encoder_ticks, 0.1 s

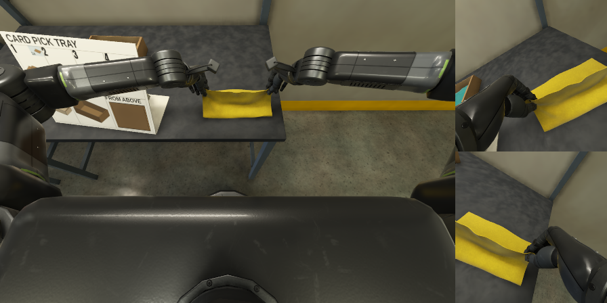R joints 92 49 -110 110 47 -49 85, 505 -156 102, 1 21 -98, 100 1 1, 0, tips 15 42 125, 23 51 126, 3 51 126, -13 47 122, -28 49 110. L joints 78 39 -92 110 41 -64 85, 497 84 101, 1 -20 -98, -100 0 -1, 0, tips 13 -42 125, 23 -50 125, 4 -51 126, -13 -47 122, -28 -49 109. Torso joints 327. Base. Head 0 66. Camera 59 -1 574, 39 0 -92, 0 -100 0
3095,2600,800,3297,2579,1490,3013,0,15,42,125,23,51,126,3,51,126,-13,47,122,-28,49,110,2933,2497,1003,3294,2517,1317,3018,0,13,-42,125,23,-50,125,4,-51,126,-13,-47,122,-28,-49,109,327,0,0,2048,2049,2799

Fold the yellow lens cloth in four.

3095,2530,777,3150,2736,1540,2896,0,17,62,117,20,39,121,5,46,124,-13,47,122,-28,49,110,2932,2449,1002,3150,2631,1365,2916,0,17,-61,117,19,-39,121,5,-44,122,-13,-48,122,-27,-50,109,328,0,0,2048,2049,2799
